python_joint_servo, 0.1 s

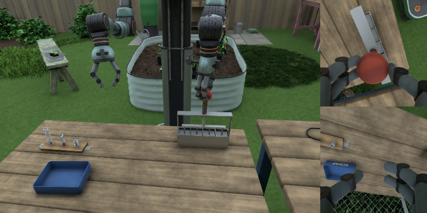R joints 19 -2 90 6 -90 -111, 585 -197 257, 31 13 -94, -39 92 0, 31, tips 0 -25 145, 12 24 146, -12 24 146. L joints 35 -5 63 -4 -98 -19, 599 196 238, 0 0 -100, -93 36 0, 37, tips 0 27 145, 12 -27 146, -12 -27 146. Torso joints 890. Base. Camera 1347 181 618, -84 -18 -50, -19 98 -4
right.servo_j([0.327, -0.029, 1.574, 0.105, -1.579, -1.945])
right.gripper.move(0.031)
right.move_thumb(0.000, -0.025, 0.145)
right.move_index(0.012, 0.024, 0.146)
right.move_middle(-0.012, 0.024, 0.146)
left.servo_j([0.616, -0.085, 1.106, -0.069, -1.718, -0.333])
left.gripper.move(0.037)
left.move_thumb(0.000, 0.027, 0.145)
left.move_index(0.012, -0.027, 0.146)
left.move_middle(-0.012, -0.027, 0.146)
torso.move(0.890)
base.move(0.000, 0.000, 0.000)

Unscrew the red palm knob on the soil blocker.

right.gripper.move(0.032)
left.servo_j([0.615, -0.083, 1.105, -0.070, -1.717, 0.172])
left.gripper.move(0.022)
left.move_thumb(0.000, -0.004, 0.132)
left.move_index(0.012, -0.002, 0.137)
left.move_middle(-0.012, -0.001, 0.137)
